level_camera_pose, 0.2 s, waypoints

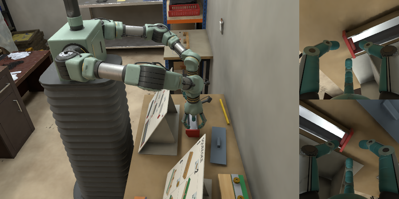R 164 811 946, 6 100 4, -11 5 -99, 48, tips 0 -33 147, 27 17 147, -27 16 146. L 192 837 1203, 1 100 -10, 2 -10 -99, 47, tips 0 32 146, 26 -17 146, -27 -17 146. Base. Camera 909, -4 56 82, 100 7 0
R541703486506600504489505401048t500500500i500500500m500500500 L548709551501600490502490401047t500500500i500500500m500500500 B500500500

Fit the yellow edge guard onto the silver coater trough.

R541674483510599504489505401049i501500500m499501500 L551706551502600493537493407049i502500500m499500500
